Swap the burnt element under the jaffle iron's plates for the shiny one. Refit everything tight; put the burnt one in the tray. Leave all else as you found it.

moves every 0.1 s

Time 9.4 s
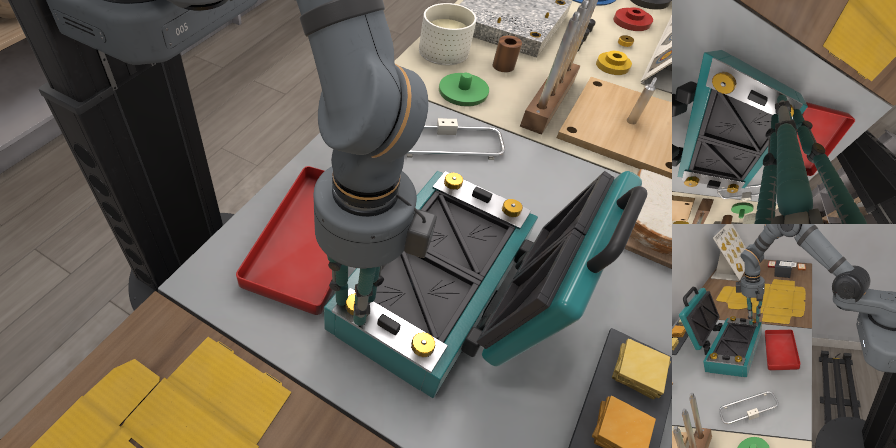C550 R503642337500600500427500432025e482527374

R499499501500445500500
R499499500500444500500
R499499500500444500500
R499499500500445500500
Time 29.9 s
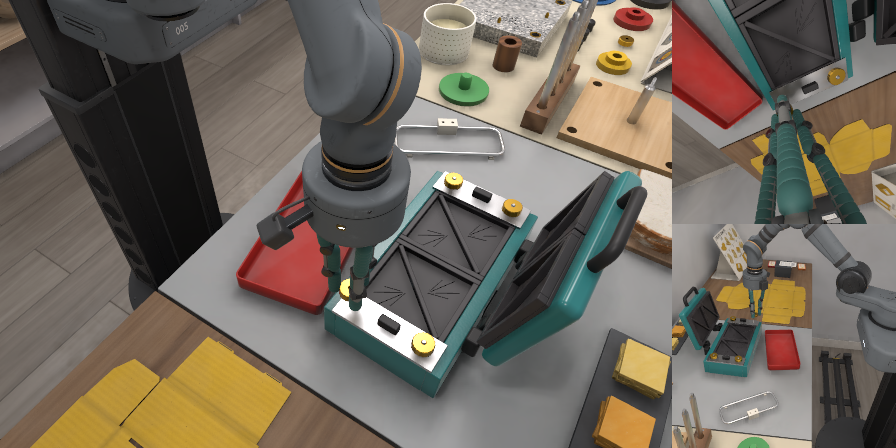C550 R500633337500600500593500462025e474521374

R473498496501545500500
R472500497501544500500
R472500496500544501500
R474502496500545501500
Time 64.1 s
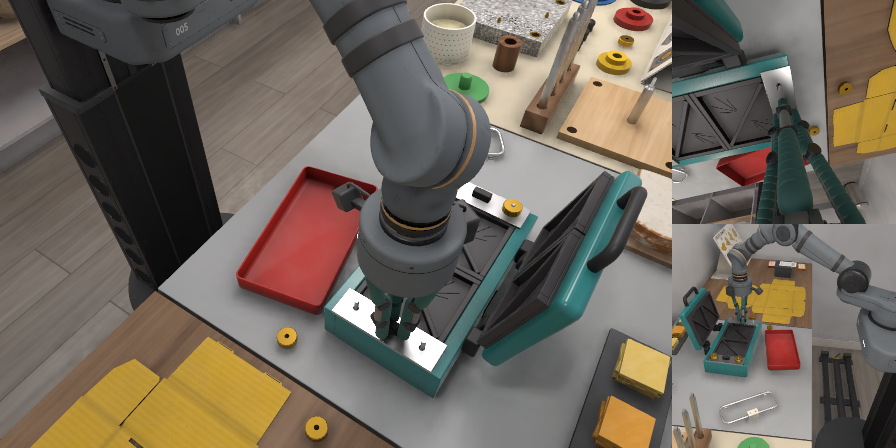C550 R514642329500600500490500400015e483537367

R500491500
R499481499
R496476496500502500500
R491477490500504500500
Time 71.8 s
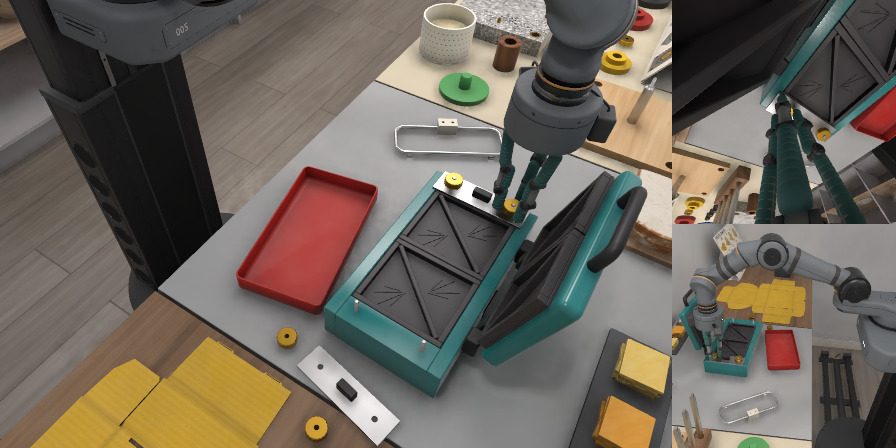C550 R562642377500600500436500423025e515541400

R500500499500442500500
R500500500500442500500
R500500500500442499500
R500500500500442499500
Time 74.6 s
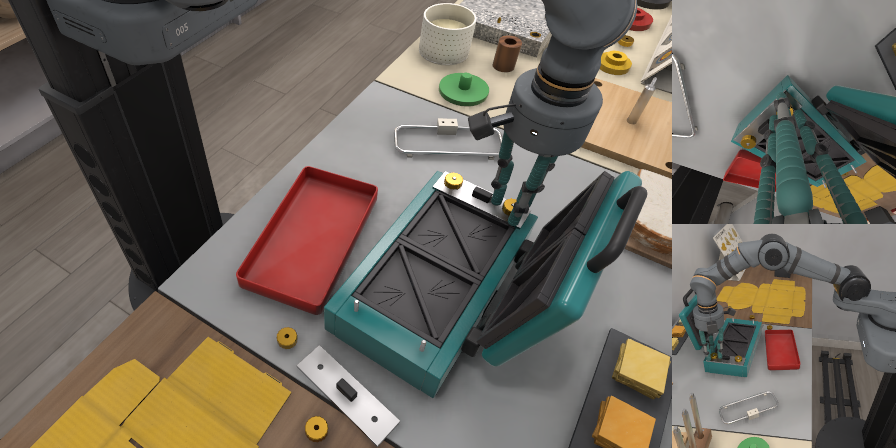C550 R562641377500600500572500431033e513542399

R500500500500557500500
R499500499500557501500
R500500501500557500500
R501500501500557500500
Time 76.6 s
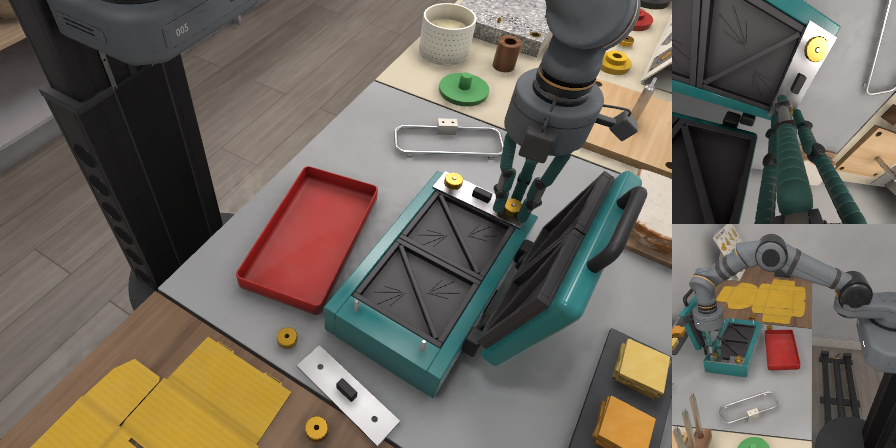C550 R562641377500600500449500586026e517541403

hold
R500500499499500500490
R500500499499496500500
R500500499500476500500
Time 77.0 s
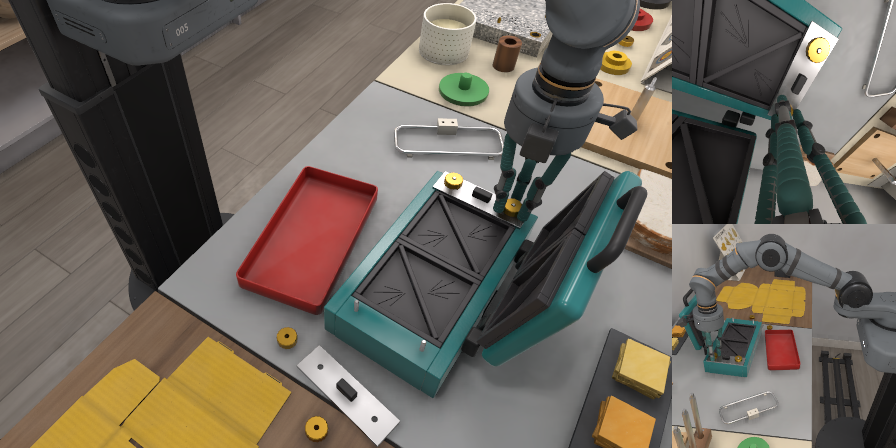C550 R562641377500600500443500582025e517541403

R500500499500455500500
R499500499500445500500
R500500499500443499500
R500500499500443499500
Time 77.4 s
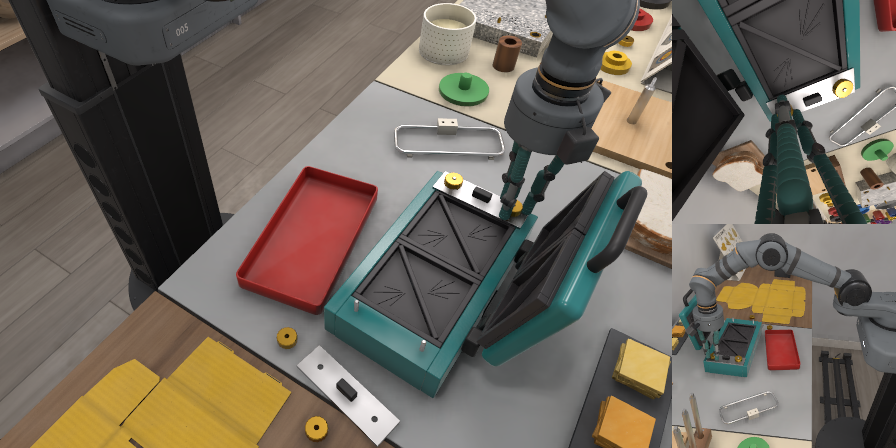C550 R562641377500600500401500516025e516541402

R500500499500442499500
R500500499500442500500
R500500499500443500500
R500500499500443499500
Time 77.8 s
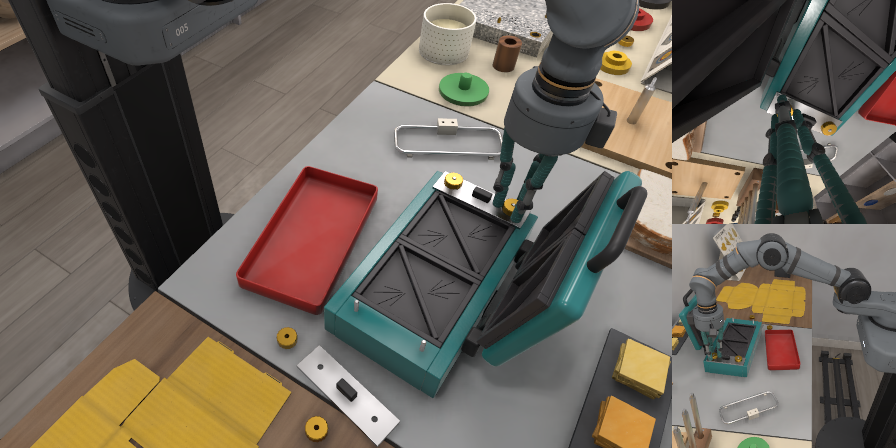C550 R562641377500600500424500435025e515541401

R500500499500442499500
R500500499500443499500
R500500500500443500500
R500500500500443500500
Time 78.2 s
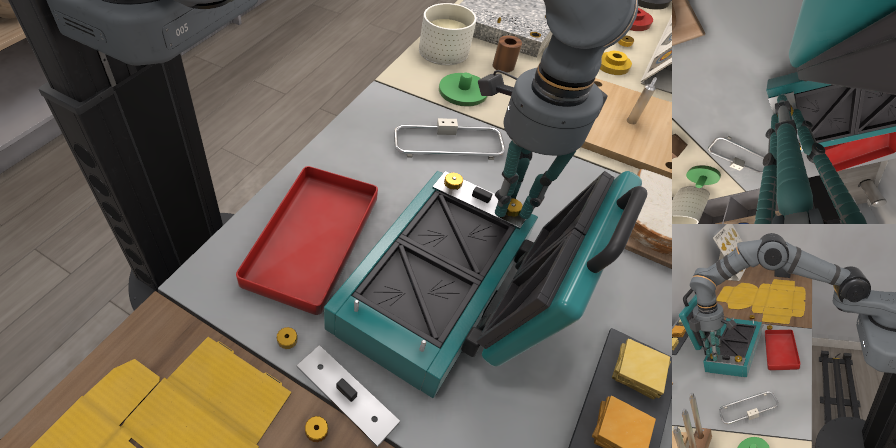C550 R562641377500600500499500400025e514541400

R500500500500443500500
R500500500500443500500
R500500500500443499500
R500500500500442499500
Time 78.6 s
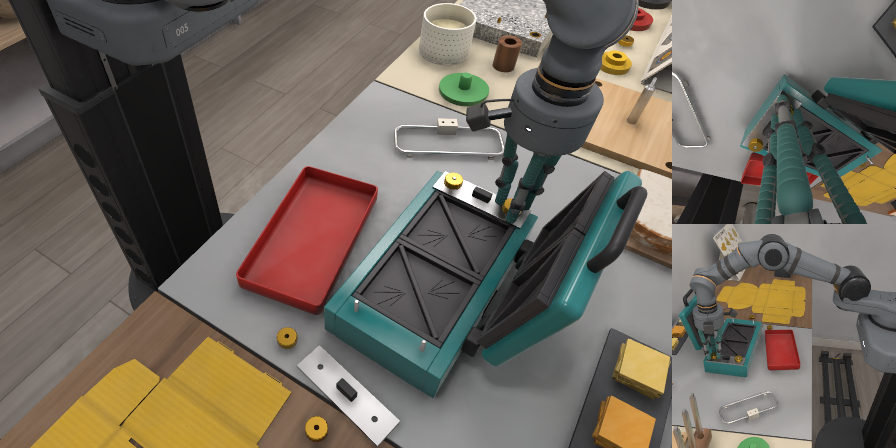C550 R562641377500600500575500434025e513542399

R500500501500442500500
R500500501500443500500
R500500501500443500500
R499500501500443500500
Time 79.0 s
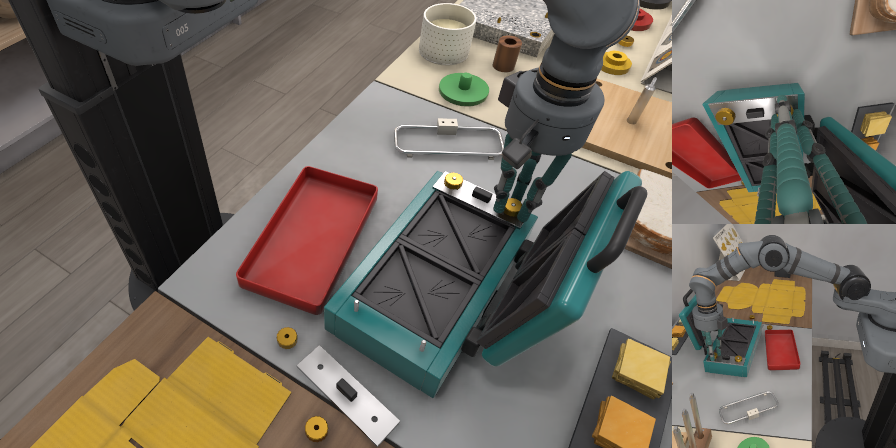C550 R562641377500600500599500514025e513543398

R499500501500447499500
R499500501500467499500
R499500500500488500500
hold
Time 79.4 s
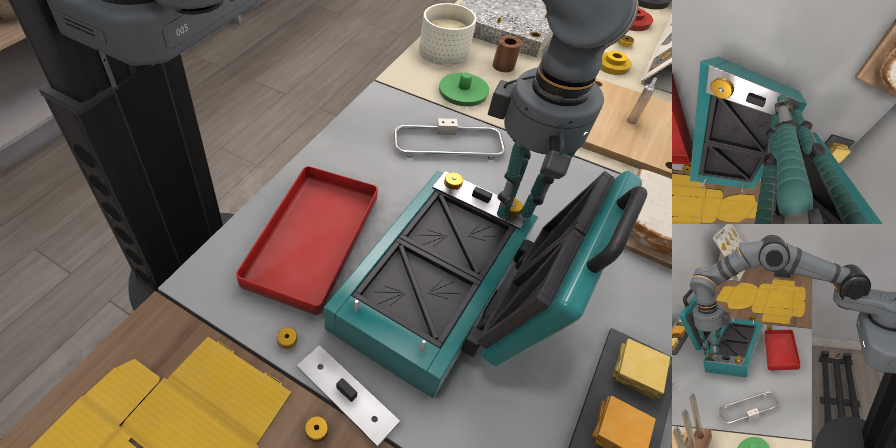C550 R562641377500600500585500552025e513543398

hold
R499500500500500500510
R499500500500500500508
hold
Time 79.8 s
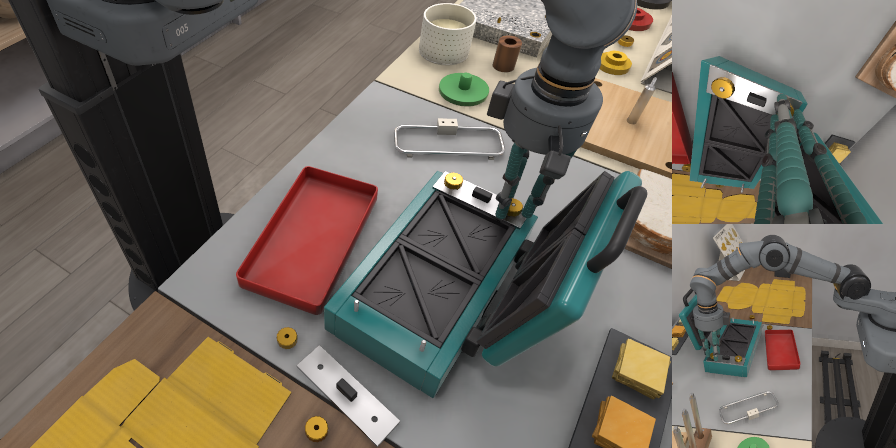C550 R562641377500600500585500553032e512543398

hold
R501499500500504500500
R501500500500524500500
R500500500500545500500
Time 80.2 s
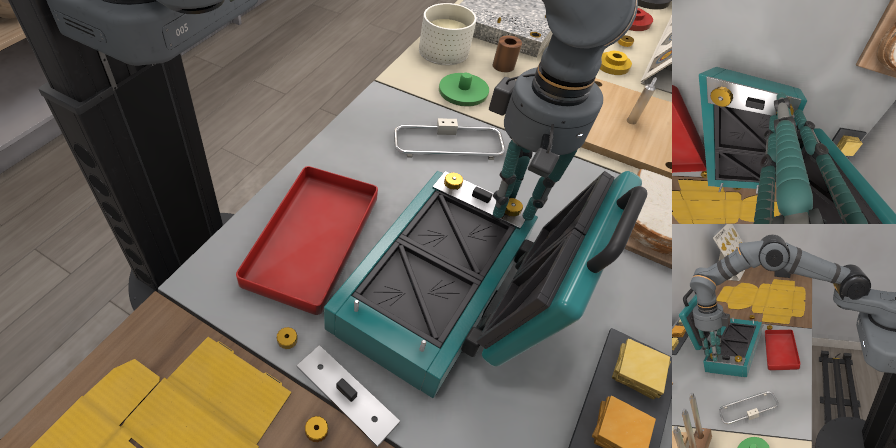C550 R562641377500600500595500530033e513543398

R500500501500555500500
R500500500500557500500e500501499
R500500500500557501500
R499500499501558500500
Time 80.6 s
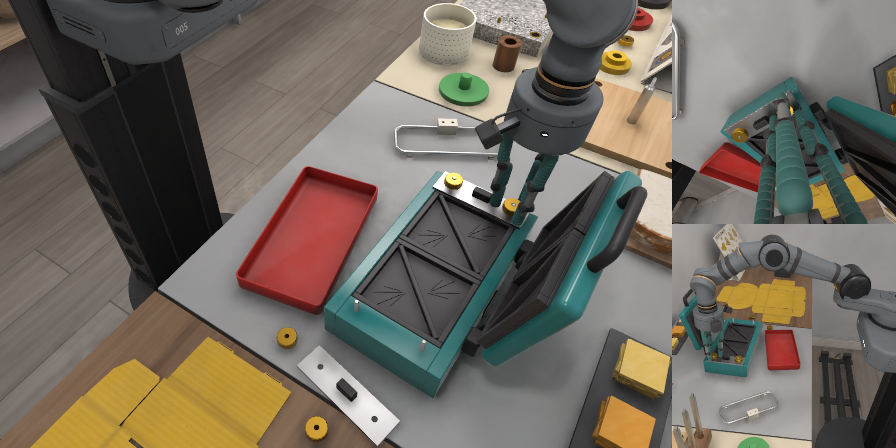C550 R562641377500600500585500448033e513543398

R500500500500558500500
R500500501500557500500
R500500501500557500500
R500500499500557500500
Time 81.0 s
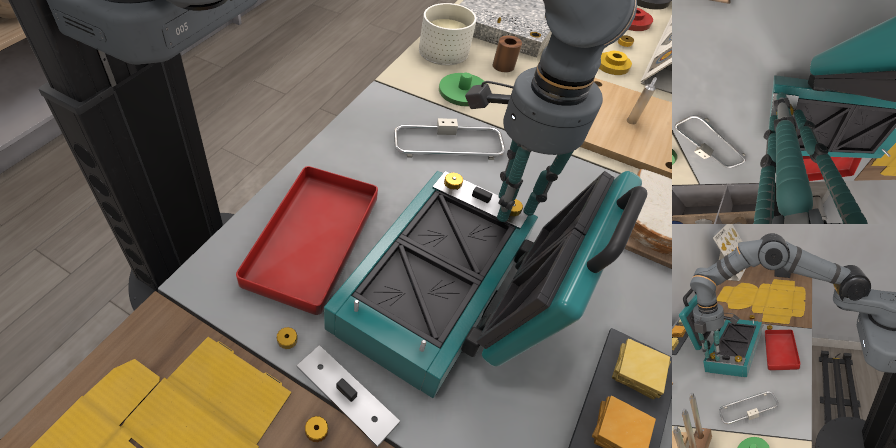C550 R562641377500600500516500401033e513542399

R501500500500557500500
R500500500500557500500
R500500500500557500500
R500500500500557500500
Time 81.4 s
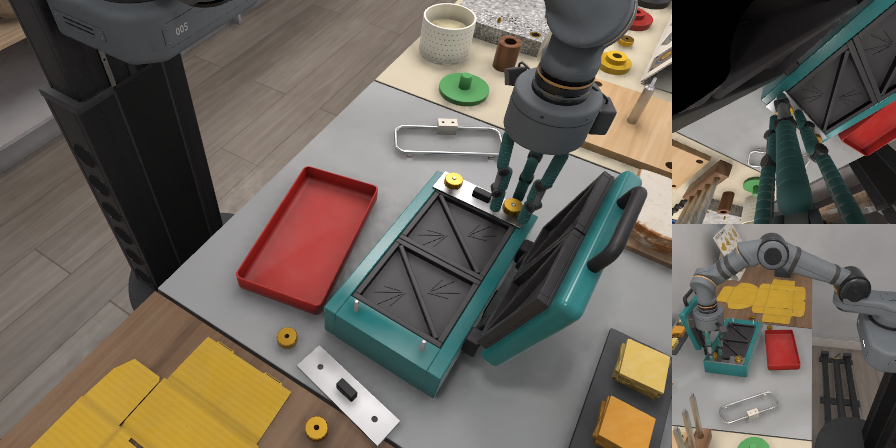C550 R562641377500600500436500423033e514541400

R500500500500557500500
R500500500500557500500
R500500500500557500500
R500500500500557500500
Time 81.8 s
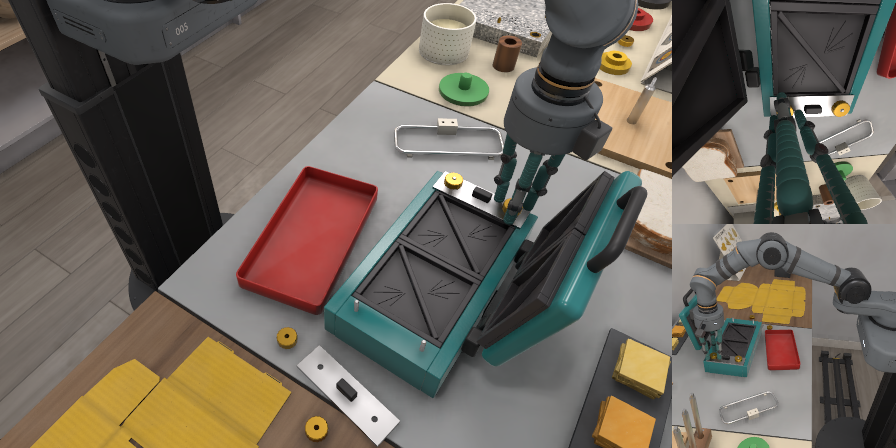C550 R562641377500600500400500499033e515540401

R500500500500557500500
R500500500500557500500
R501500500500557500500
R500500500500553500486
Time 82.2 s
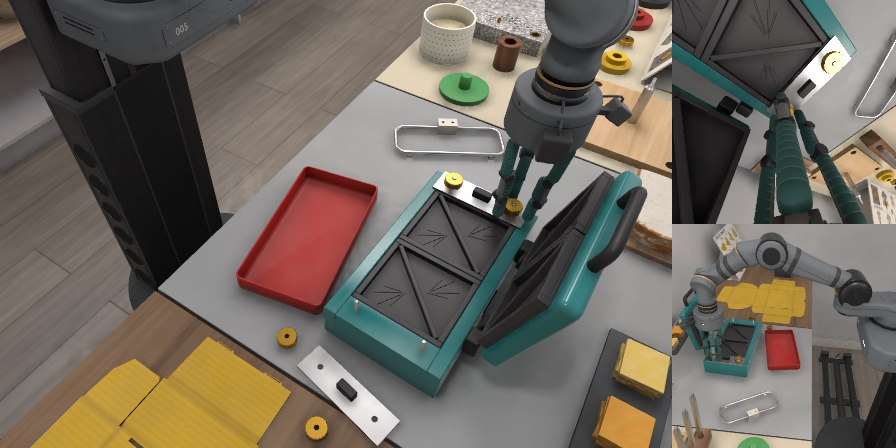C550 R562641377500600500433500574033e516540402

R500500500500534501500
hold
R500500500500501500500
hold
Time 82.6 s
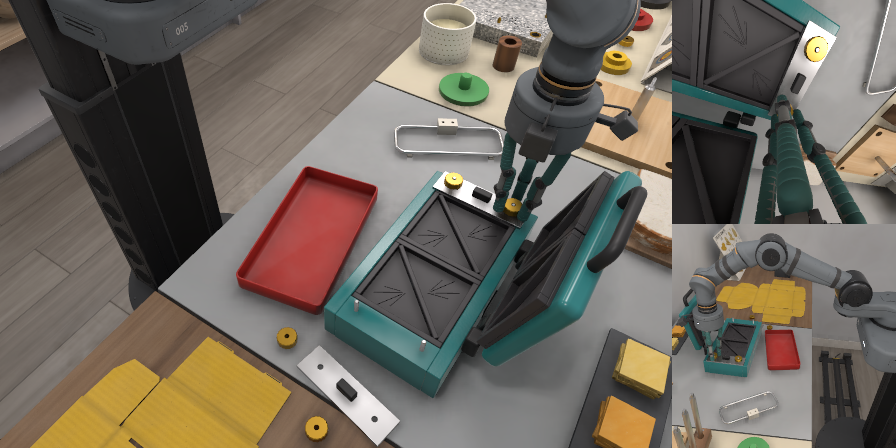C550 R562641377500600500449500586026e516540403

hold
hold
R500500499500500500490
R500500499500496500500
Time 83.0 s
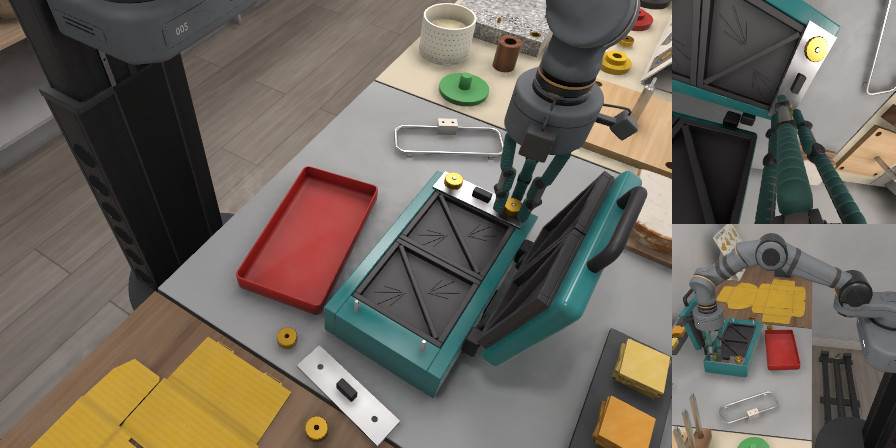C550 R562641377500600500448500586025e516540403

R500500499500476500500
R500500499500455500500
R500500499500445500500
R500500499500443499500
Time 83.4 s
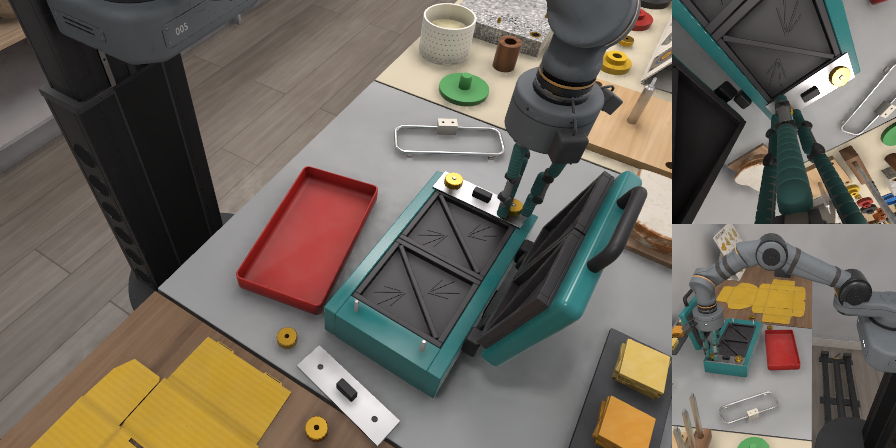C550 R562641377500600500407500536025e516541402

R500500499500443499500
R500500499500443499500
R500500499500442500500
R500500499500443500500
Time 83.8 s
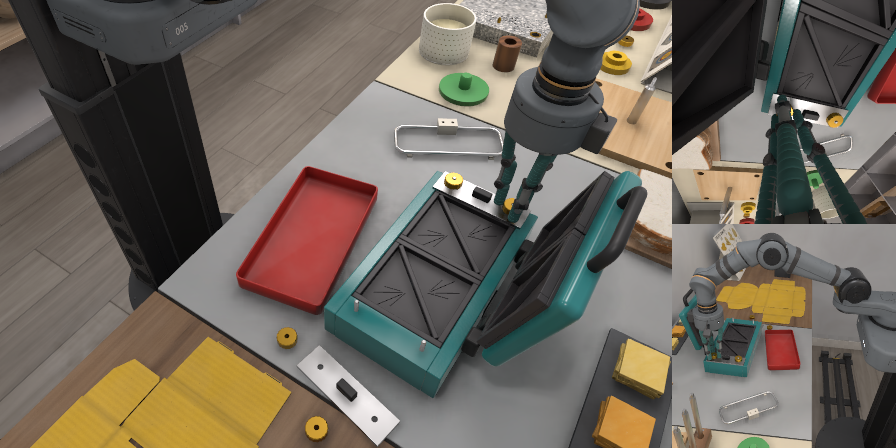C550 R562641377500600500412500453025e515541401

R500500499500443499500
R500500499500442499500
R500500499500443499500
R501500500500443500500
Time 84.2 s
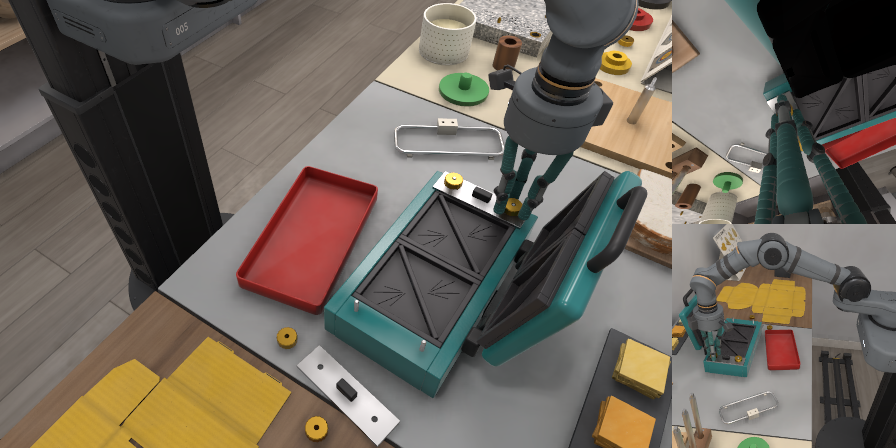C550 R562641377500600500478500402025e514541400

R501500500500443500500
R500500500500443499500
R500500500500443499500
R500500500500443500500
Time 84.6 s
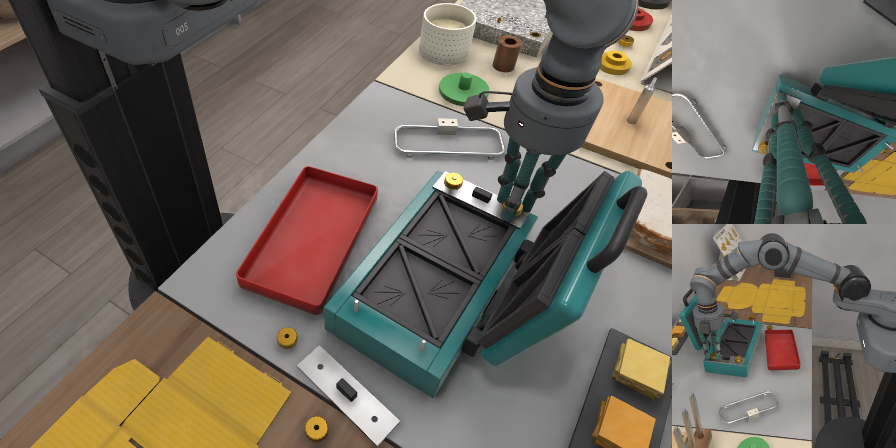C550 R562641377500600500560500420025e513542399

R500500500500443500500
R500500501500443500500
R500500501500442500500
R500500501500442499500
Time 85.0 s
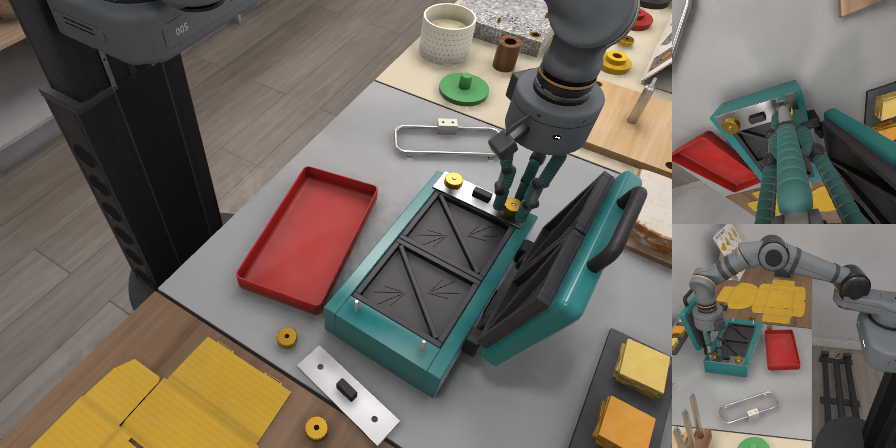C550 R562641377500600500600500493025e513543398

R500500501500443499500
R499500500500447500500
R499500500500466500500
hold
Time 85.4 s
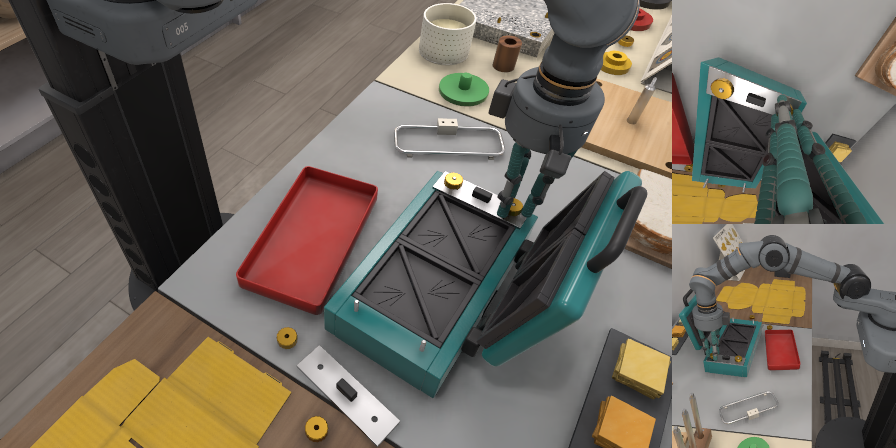C550 R562641377500600500585500552025e513543398

hold
hold
R499500500500500500510
R499500500500500500508
hold
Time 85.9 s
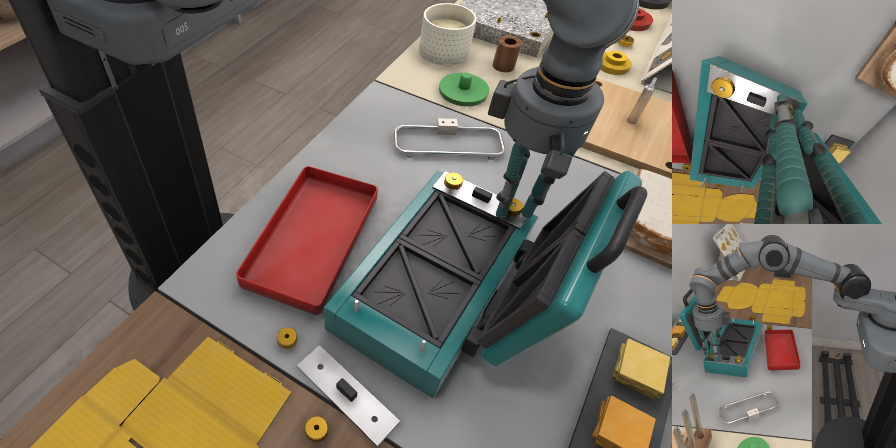C550 R562641377500600500585500553032e513543398

hold
R501500500500513500500
R501500500500536500500
R500500500500552500500
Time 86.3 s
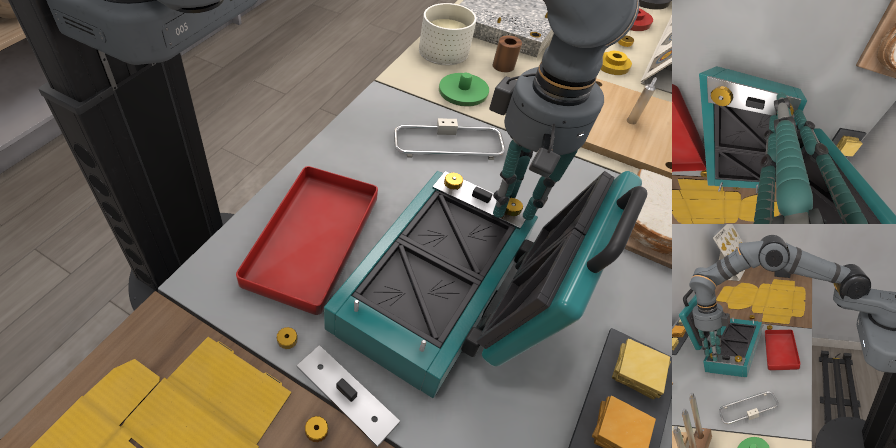C550 R562641377500600500595500530033e513543398

R500499500500557500500e498499500
R500499500500558500500
R500500500500557500500
R500500500500557500500
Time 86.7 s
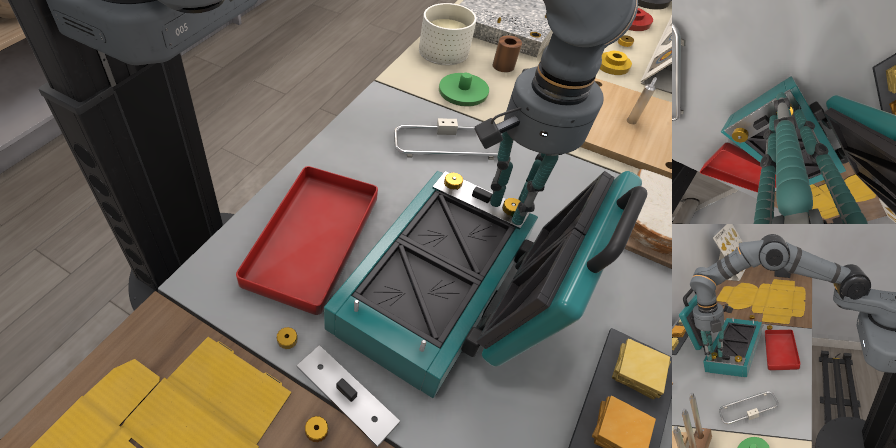C550 R562641377500600500585500448033e513542398

R500500501500557500500
R500500501500557500500
R500500499500557500500
R500500500501557500500
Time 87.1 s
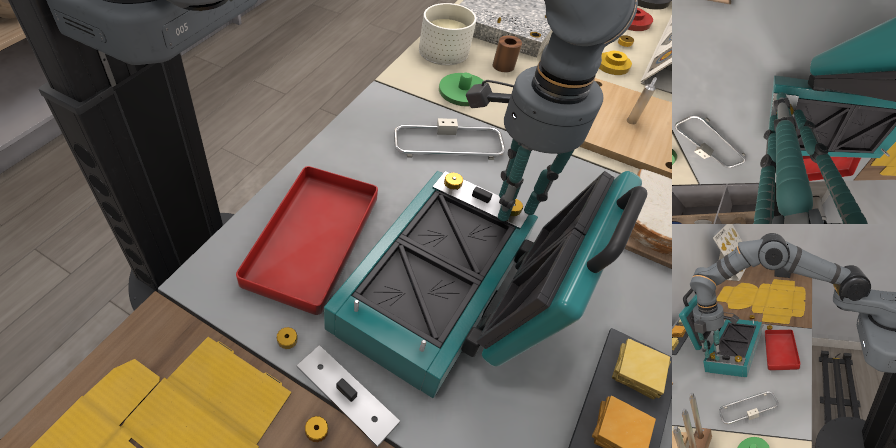C550 R562641377500600500516500401033e514541399

R500500500501557500500
R500500500500557501500
R500500500500557501500
R500500500500557500500
